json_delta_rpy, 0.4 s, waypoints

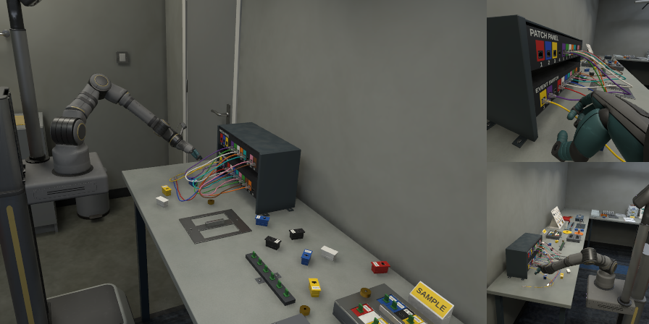R 581 -31 92, 69 -6 -73, 0 -100 8, 12, tips 14 22 90, 14 57 92, 6 36 62. Base. Camera -10 -1533 706, 44 82 -36, 89 -46 5

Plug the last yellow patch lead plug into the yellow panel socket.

{"arm": {"position": {"x": -17.4, "y": 47.1, "z": -28.6}, "rotation": {"roll": 4.6, "pitch": 0.4, "yaw": 5.8}, "thumb": {"thumb_x": -0.3, "thumb_y": 0.3, "thumb_z": 0.1}, "index": {"index_x": -0.3, "index_y": -0.3, "index_z": -0.1}, "middle": {"middle_x": 0.0, "middle_y": 0.0, "middle_z": 0.1}}, "base": {"forward": 0.0, "left": 0.1, "turn_left": 0.0}}
